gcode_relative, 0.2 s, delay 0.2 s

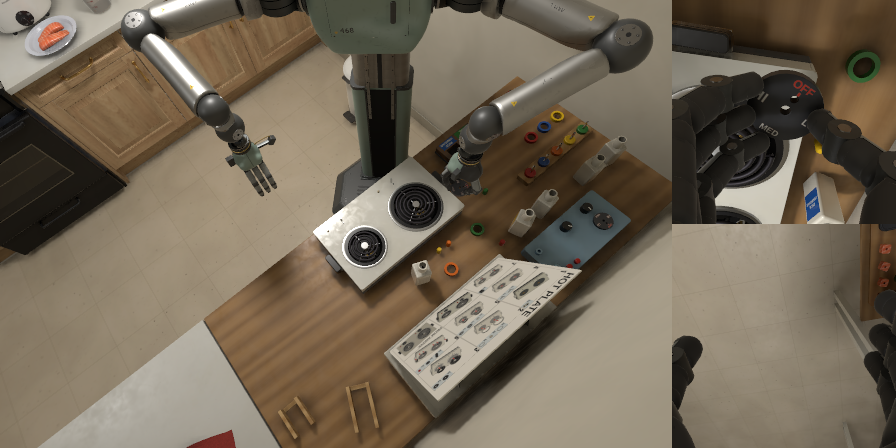R 388 -342 183, 0 0 -100, 78 62 0, 115, tips 0 -67 145, 23 66 147, 0 66 147, -23 66 147. L 381 274 155, 1 -1 -100, 65 76 0, 34, tips 0 25 143, 23 -22 146, 0 -27 145, -23 -17 146. Base. Camera 964 122 1204, -38 -17 -91, -13 98 -13

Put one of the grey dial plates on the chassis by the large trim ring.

T1 G91 G1 X0.0 Y-0.4 Z-0.1 A0.0 B0.0 C0.0 S114.9
T2 G91 G1 X-11.4 Y-46.0 Z-4.1 A-0.1 B-0.3 C-13.7 S19.9
